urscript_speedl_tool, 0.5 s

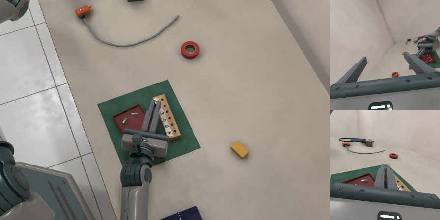R -18 1457 795, 19 20 96, 98 0 -20, 6. L -127 1194 1166, 77 7 -64, -63 29 -72, 128. Camera 1514, 1 88 47, 100 -1 0

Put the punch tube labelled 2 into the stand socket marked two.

speedl(in_tool([-0.002, 0.035, 0.023, 0.00, 0.00, 0.00]), a=5) # right
rq_move(255) # right
speedl(in_tool([0.000, 0.000, 0.000, 0.00, 0.00, 0.00]), a=5) # left
rq_move(0) # left
